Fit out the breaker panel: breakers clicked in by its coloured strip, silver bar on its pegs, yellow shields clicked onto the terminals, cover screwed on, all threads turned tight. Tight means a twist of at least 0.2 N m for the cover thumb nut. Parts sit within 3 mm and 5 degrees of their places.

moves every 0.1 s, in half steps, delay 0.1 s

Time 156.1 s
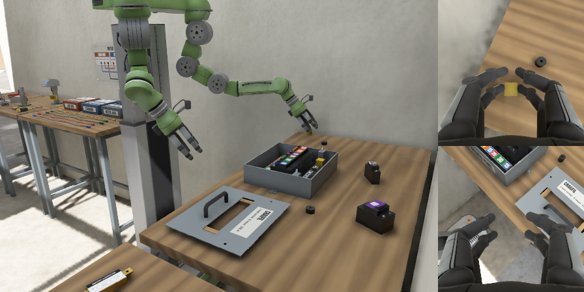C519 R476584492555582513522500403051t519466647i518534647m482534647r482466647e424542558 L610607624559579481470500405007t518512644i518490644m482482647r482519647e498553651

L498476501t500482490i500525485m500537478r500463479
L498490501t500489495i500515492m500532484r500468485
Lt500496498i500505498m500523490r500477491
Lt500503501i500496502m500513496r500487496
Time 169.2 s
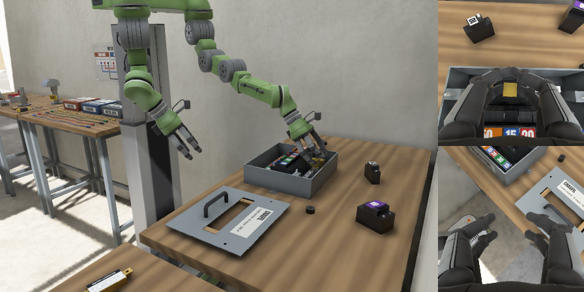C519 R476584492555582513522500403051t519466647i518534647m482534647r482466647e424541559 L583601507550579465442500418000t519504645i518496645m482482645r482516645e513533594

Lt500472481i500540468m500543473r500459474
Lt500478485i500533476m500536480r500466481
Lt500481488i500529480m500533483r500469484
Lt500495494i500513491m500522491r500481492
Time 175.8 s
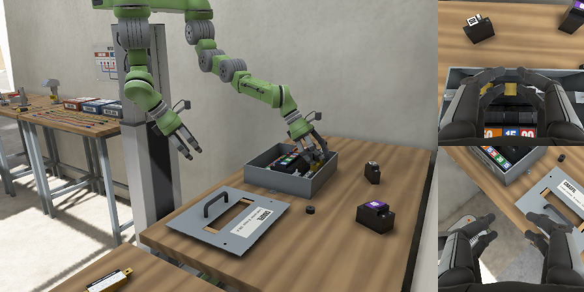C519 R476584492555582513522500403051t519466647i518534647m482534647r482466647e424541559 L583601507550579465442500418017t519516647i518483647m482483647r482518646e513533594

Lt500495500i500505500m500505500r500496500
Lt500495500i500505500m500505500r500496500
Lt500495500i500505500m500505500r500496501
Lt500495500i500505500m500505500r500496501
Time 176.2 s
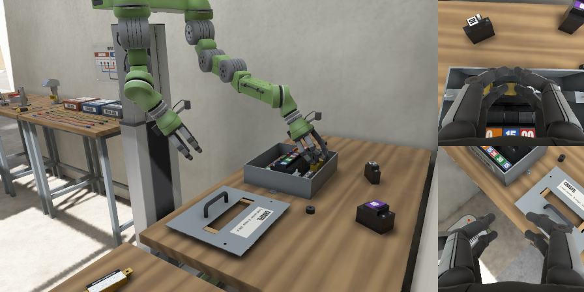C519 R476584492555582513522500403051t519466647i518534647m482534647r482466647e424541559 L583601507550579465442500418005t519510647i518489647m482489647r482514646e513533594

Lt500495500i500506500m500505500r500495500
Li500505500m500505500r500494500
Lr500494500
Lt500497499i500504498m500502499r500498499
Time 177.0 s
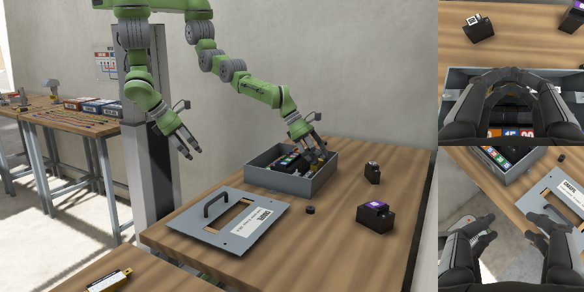C519 R476584492555582513522500403051t519466647i518534647m482534647r482466647e424541559 L583601507550579464442500418000t519506647i518493647m482495646r482507646e513533594

L497536507
L497544507
L500548507i500507497
L501552506t500496498
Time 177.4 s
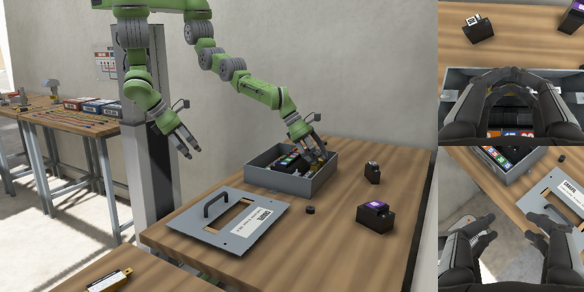C519 R475583493555582512522500403051t519466647i518534647m482534647r482466647e424541559 L583602507551578463442500418000t519506647i518494647m482494645r482507645e514532593

L500552507e500518500
L496552509i500506497e493530509
L494552513
L492552514t500496498
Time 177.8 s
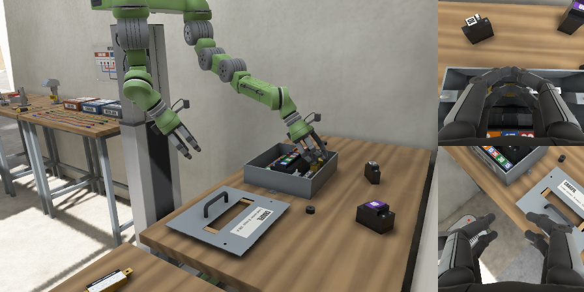C519 R475583493556582512522499403051t519466647i518534647m482534647r482466647e424542559 L583602507551578463442500418000t519506647i518494647m482494645r482506645e514533593

L494538510
L498522508t500497498m500506500
L500508507r500497500
L499498505i500505497m500505499
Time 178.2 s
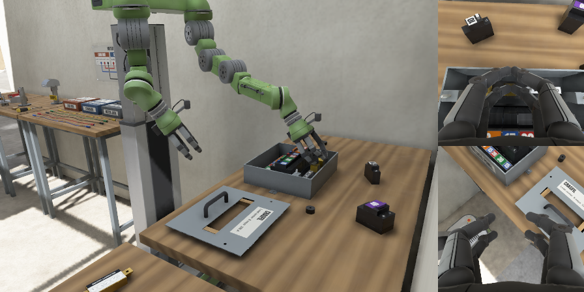C519 R476584492555582513522500403051t519466647i518534647m482534647r482466647e424542558 L583602507550579464442500418000t519506647i518494647m482495645r482507645e514534594

L497494507i500505498
hold
Lr500496498
Lt500497498i500505498
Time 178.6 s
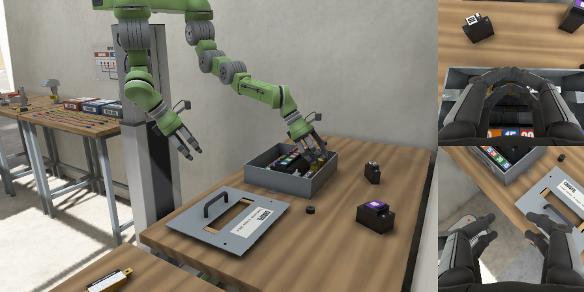C519 R476584492555582513522500403051t519466647i518534647m482534647r482466647e424542559 L583601507550579465442500418000t519506646i518493647m482495646r482508646e513535595

Lm500504498
hold
Lt500498499i500503498m500503499r500497499
L501498502t500506500i500495500m500495500r500504500
Lt500515501i500485501m500485501r500513501
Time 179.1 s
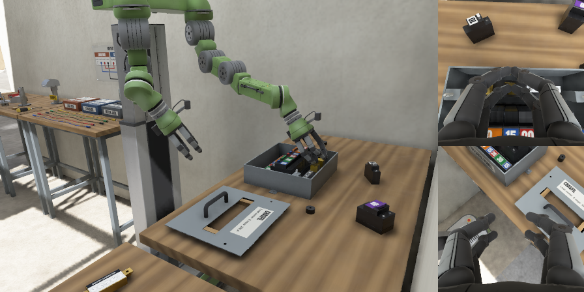C519 R476584492555582513522500403051t519466647i518534647m482534647r482466647e424542559 L583601507550579465442500418000t519506646i518494647m482495646r482508646e513535595

Lt500519500i500481500m500481500r500517500
Lt500514500i500485500r500513500
Lt500506500i500492500m500492500r500507500
Lt500501500
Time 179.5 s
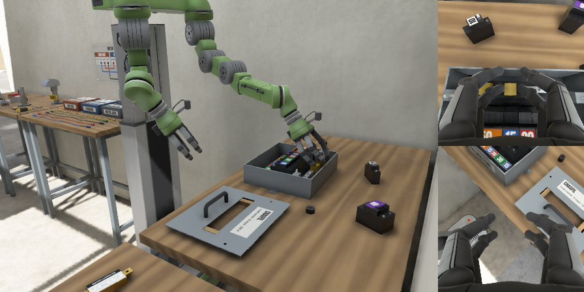C519 R476584492555582513522500403051t519466647i518534647m482534647r482466647e424542559 L583601507550579465442500418031t519524646i518477647m482479646r482522646e513535595

Lt500499500i500499500
Li500501500
hold
L499500503
L499506503t500499500i500501500m500501500r500499500
L499512503
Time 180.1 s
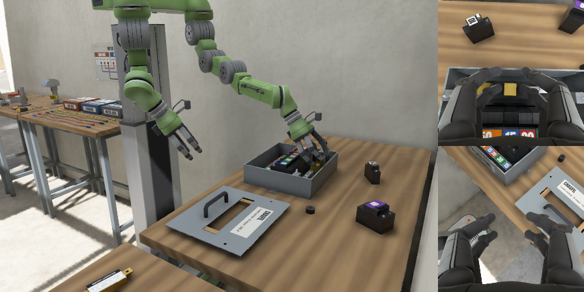C519 R476584492555582513522500403051t519466647i518534647m482534647r482466647e424542559 L583601507550579465442500418033t519525646i518476647m482476646r482524647e513535594

L500518504
L500518504
hold
hold
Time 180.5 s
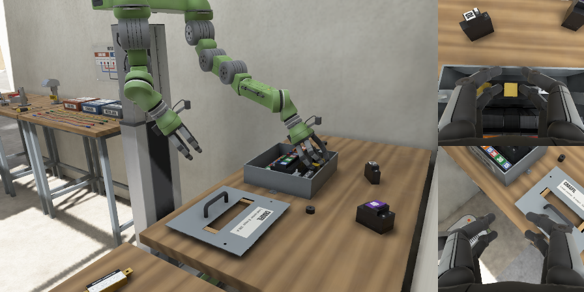C519 R476584492555582513522500403051t519466647i518534647m482534647r482466647e424542559 L583605507550579465442500418031t519524646i518477646m482477646r482523646e514535594

hold
Lt500499500i500501500m500501500r500499500
Lt500496500i500504500m500504500r500495500
hold
Lt500496500m500504500r500495500
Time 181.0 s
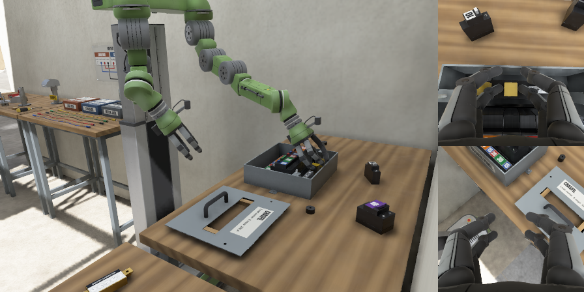C519 R476584492555582513522500403051t519466647i518534647m482534647r482466647e424542559 L583605507551579465442500418028t519522646i518478646m482479646r482521647e514535594

Lt500496500i500504500m500504500r500495500
Lt500496500i500504500m500499500r500500499
Lt500496501r500501500
Lt500497499i500505499m500508498r500492498
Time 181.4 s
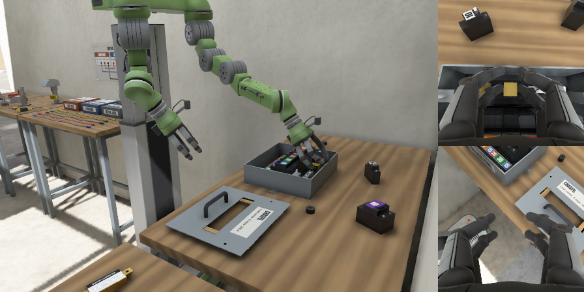C519 R476584492555582513522500403051t519466647i518534647m482534647r482466647e424542559 L583605507550579464442500418019t519517646i518482646m482479647r482519647e514535594

Lt500482491i500526487m500531486r500469486
Lt500470482i500541473m500546471r500455471
Lt500476485i500534477m500544472
Lt500486492i500520488m500538478r500462477
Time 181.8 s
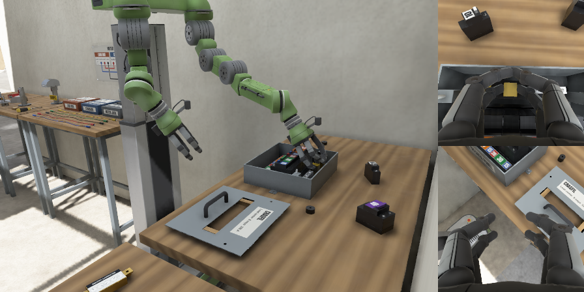C519 R476584492555582513522500403051t519466647i518534647m482534647r482466647e424542559 L583605507550579464442500418000t519507642i518497640m482482646r482516646e514535594

Lt500489494i500515492m500533483r500467482
Lt500491496i500512494m500530485r500469484
Lt500493497i500510495m500528487r500472486
L499498503t500500499i500501500m500519493r500481493
L499496503t500507502i500491503m500509497r500491497
Lt500510503i500487505m500504499r500495499
L499494503t500506502i500490503m500507498r500493498
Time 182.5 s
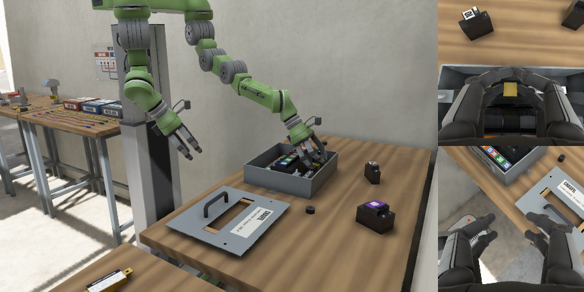C519 R476584492555582513522500403051t519466647i518534647m482534647r482466647e424542559 L583605507550579465442500418003t519511643i518493642m482481646r482517646e514535594

Lt500494498i500507497m500519493r500480492
Lt500481491i500525486m500533483r500466482
Lt500472483i500537474m500546469r500454468
Lt500482489i500525483m500543473r500457472
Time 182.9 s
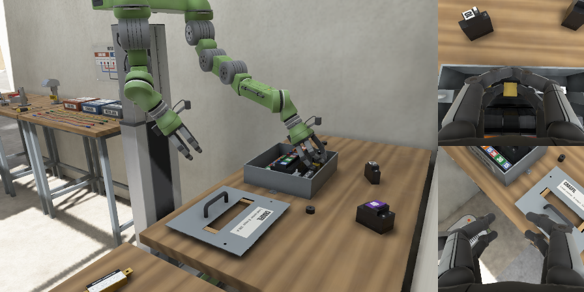C519 R476584492555582513522500403051t519466647i518534647m482534647r482466647e424542559 L583605507550579465442500418000t519507641i518496640m482482646r482516646e514535594

R499498503t500502500i500498500m500498500r500502500 Lt500488493i500517490m500537479r500463478
R506500487491496501500t500507500i500492500m500492500r500507500 L500496504t500494496i500510495m500531484r500470484
R514504469481490500500t500506500i500494500m500494500r500506500 L499498503t500507502i500493503m500513495r500488495
R523504449468484501500t500516496i500477493m500477493r500523494 Lt500519505i500477507m500496500r500506500
R529500436456478500500t500503500i500497500m500497500r500503500 L499498503t500520505i500474507m500492500r500510500
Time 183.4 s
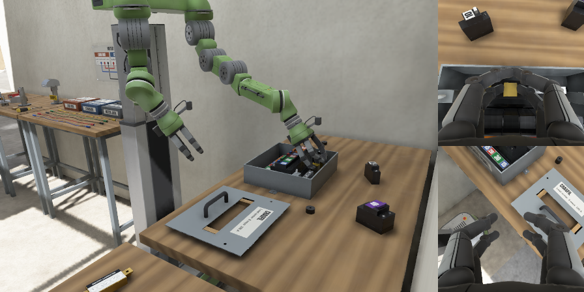C519 R478584488555583509526494404041t519471647i518528647m482528647r482471647e424543557 L583605507550579465442500418000t519509642i518496640m482482646r482517646e514535594

R533496430448472503500t500502500i500497500m500497500r500503500 L500496504i500481505m500491500r500510500
R533498427440470505500t500514495i500481493m500481493r500519493 L499492505t500505501
R532508428440470508500t500501500i500499500m500499500r500501500 L499478505m500498500r500502500
R529520432442470511500t500497502i500506502m500506502r500495502 L499460505t500499500i500499500
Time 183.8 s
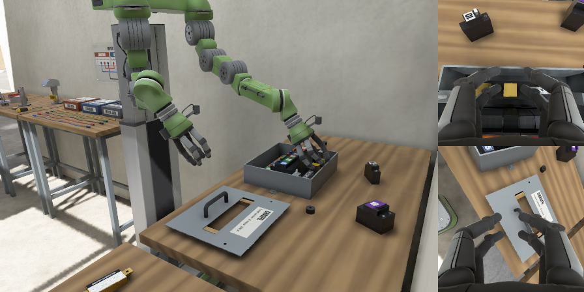C519 R485585472553584489545462419021t519480645i518517645m482517645r482482645e428548551 L583604507550579464442500418039t519528647i518473647m482473646r482526646e514535594

R523538449447474513500 L501440509500498500500i500501500
R515556470455480510500 L507426517500494500500
R506558487471488506500e499522514 L521430536500490500500e505498516
R500548500486494504500 L536448557500488500500e510506524
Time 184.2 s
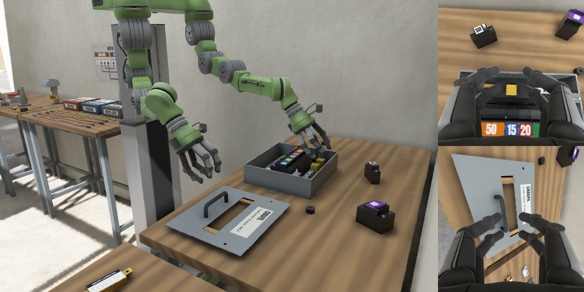C519 R490593459550580468562441449029t519478647i518522646m482522646r482478646e430555550 L584592508551579465444500417039t519527647i518473647m482473646r482527646e512534596

R499530505494498501500 L549468571500486500500t500499500i500501500e516508530
L555488577500486500500e518510531
L551498570500488500500e516512528
L540500560500490500500
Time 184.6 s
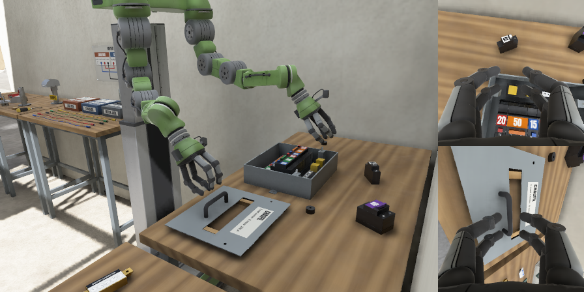C519 R490600459550579465564439454030t519477647i518523647m482523647r482477647e429557552 L594585522554579470452500412037t519527647i518474647m482473646r482527646e515536603

L530496547
L523492535502496499500
L512492521
L503496510500498500500
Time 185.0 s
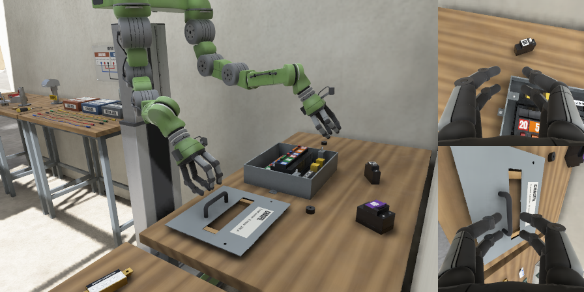C519 R490600459550579465564439454030t519477647i518523647m482523647r482477647e429557552 L602584532555579473457500410036t519526647i518474647m482473646r482527646e517538608

hold
hold
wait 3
R500498504
hold
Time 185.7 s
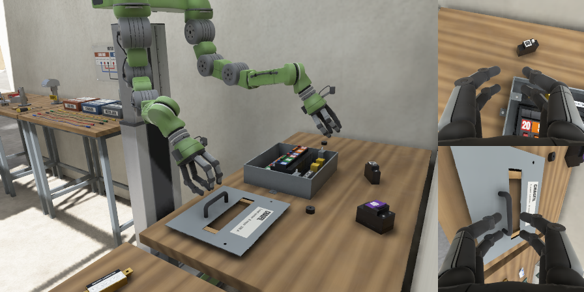C519 R490600459550579465564439454030t519477647i518523647m482523647r482477647e429557552 L603584533556579474457500410036t519526647i518474647m482473646r482527646e517538608

hold
R504504500
R509512499497500499500
R514518496
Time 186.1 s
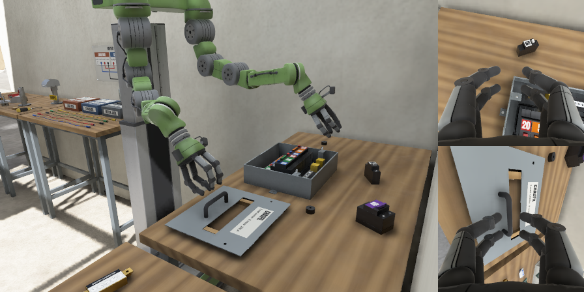C519 R491601459550579465564439454030t519477647i518523647m482523647r482477647e429557552 L603584533556579474457500410036t519526647i518474647m482473646r482527646e517538608

R517524493
R517524490
R515526491
R514522492
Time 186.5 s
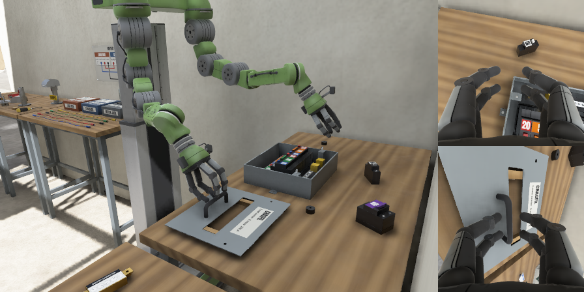C519 R494606457550579464564438455030t519477647i518523647m482523647r482477647e431558550 L603584533556579474457500410036t519526647i518474647m482473646r482527646e517538608

R510514494
R504508500
hold
hold
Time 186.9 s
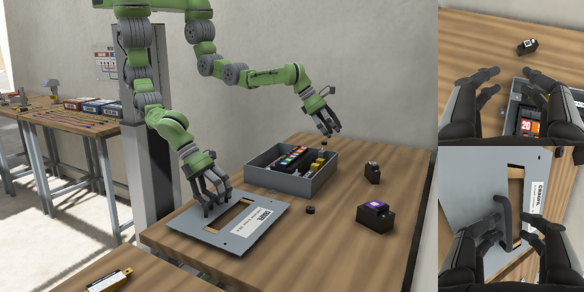C519 R497610455550578464564438455030t519477647i518523647m482523647r482477647e432558548 L603584533556579474457500410036t519526647i518474647m482473646r482527646e517538608

hold
Rt500504500i500497500m500497500r500503500
Rt500506500i500495500m500495500r500505500
R501500502t500506500m500495500
R501502502499500498500t500506500i500495500m500495500r500505500
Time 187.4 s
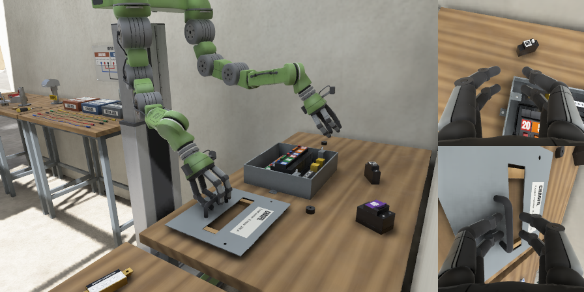C519 R496610455550578464564438455024t519481647i518521647m482521647r482479647e432558548 L603584533556579474457500410036t519526647i518474647m482473646r482527646e517538608

R501502502491500489500t500506500i500495500m500495500r500505500
R499500503483500475500t500506500i500495500m500495500r500505500
R499496503480500470500t500506500i500495500m500495500r500505500
R498498504477500469500t500506500i500495500m500495500r500505500
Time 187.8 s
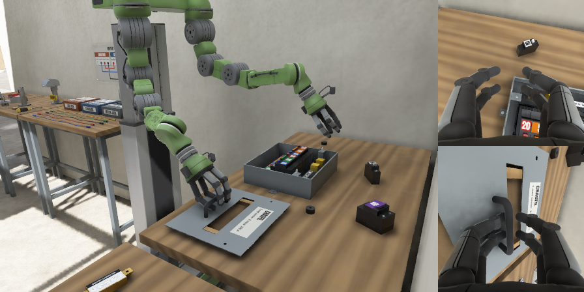C519 R497611454557571459558430459011t519488647i518515647m482515647r482485647e430561551 L603584533556579474457500410036t519526647i518474647m482473646r482527646e517538608

R498498504477500469500t500506500i500495500m500495500r500505500
R499498503477500469500t500500499i500495500m500495500r500505500
R498496501481500472500t500499499i500495500m500495500r500505500
R498496501484500477500i500495500m500495500r500505500
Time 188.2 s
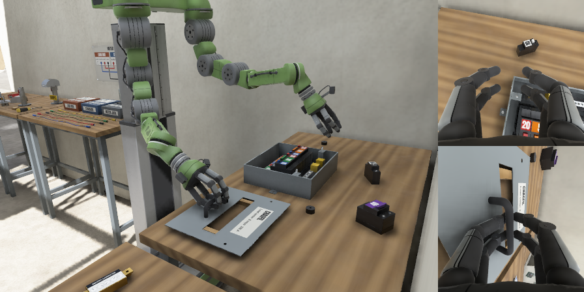C519 R497610454571549450540413472001t519492648i518510647m482509647r482491647e426566558 L602584533556579474457500410036t519526647i518474647m482473646r482527646e517538608

R499492503490500487500t500508498i500493497m500493497r500507497
R498486504t500521490i500476485m500475485r500524485
R499476503t500534477i500461467m500459466r500541466
R501466502t500541466i500454453m500452451r500548450
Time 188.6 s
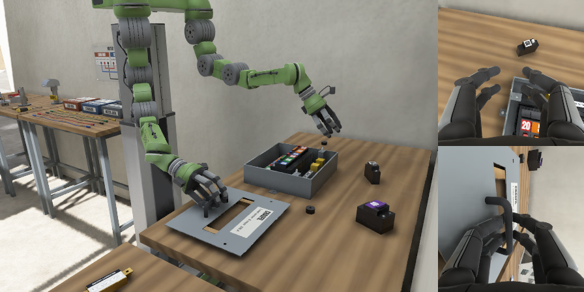C519 R497609454575538447531408478000t519492647i518504645m482505646r482494646e425569560 L603584533556579474457500410036t519526647i518474647m482473646r482527646e517538608

R499460503i500456455m500453453r500548452
R499454503i500456457
R498452504
R498454504
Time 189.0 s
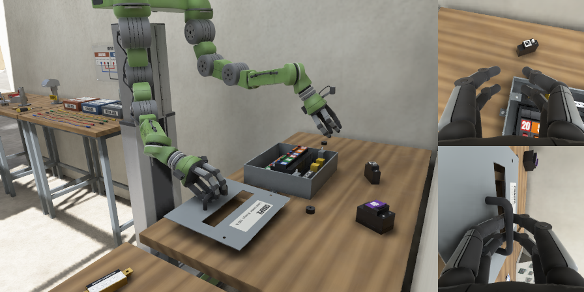C519 R497603454575539447532408478000t519493646i518501643m482504644r482495645e425567560 L603584533556579474457500410036t519526647i518474647m482473646r482527646e517538609

R498472504t500540467
hold
hold
R509472511
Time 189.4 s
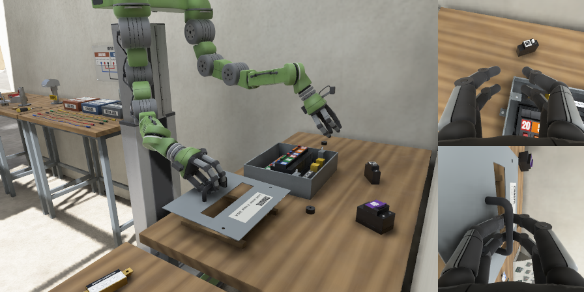C519 R497597454575539447532408478000t519493646i518501643m482504644r482495645e425566561 L603584533556579474457500410036t519526647i518474647m482473646r482527646e517538609

R519448521496500498500
R540438528
R560444534
R571450542
